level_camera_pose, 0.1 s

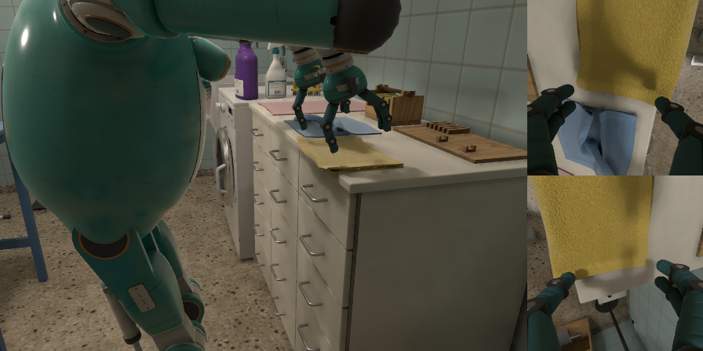R 200 197 806, 34 94 8, 92 -35 19, 102, tips 0 -60 146, 12 59 147, -12 59 147. L 156 195 1011, 33 94 8, -92 34 -19, 101, tips 0 60 146, 12 -58 147, -12 -58 147. Base. Camera 1133, 0 34 94, 100 1 0
R550549452534594508592465519102t500500500i500500500m500500500 L539549503533594508408534481101t500500500i500500500m500500500 B500500500

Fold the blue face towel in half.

R550549452534594508592465520102 L539549503533594507408534481102 B498511500
